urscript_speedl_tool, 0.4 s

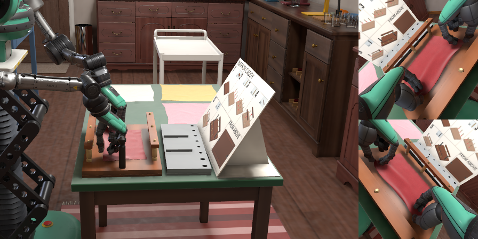R -201 593 1346, -23 97 -1, 87 21 44, 12, tips 13 28 125, 21 56 125, 4 56 125, -10 38 59, -21 37 55. L -222 595 1541, -23 97 -4, -95 -21 23, 12, tips 11 -29 124, 21 -55 125, 4 -55 125, -10 -38 58, -21 -37 55. Base. Camera 1406, 1 34 94, 100 -3 0

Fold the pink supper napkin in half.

speedl(in_tool([0.002, -0.002, -0.012, 0.00, 0.00, 0.00]), a=5) # right
rq_move(222) # right
set_thumb([0.000, 0.000, 0.000]) # right
set_index([0.000, 0.000, 0.000]) # right
set_middle([0.000, 0.000, 0.000]) # right
set_ring([0.000, 0.000, 0.000]) # right
set_little([0.000, 0.000, 0.000]) # right
speedl(in_tool([0.002, 0.004, -0.011, 0.00, 0.00, 0.00]), a=5) # left
rq_move(225) # left
set_thumb([0.000, 0.000, 0.000]) # left
set_index([0.000, 0.000, 0.000]) # left
set_middle([0.000, 0.000, 0.000]) # left
set_ring([0.000, 0.000, 0.000]) # left
set_little([0.000, 0.000, 0.000]) # left
set_base([0.000, 0.000, 0.000])
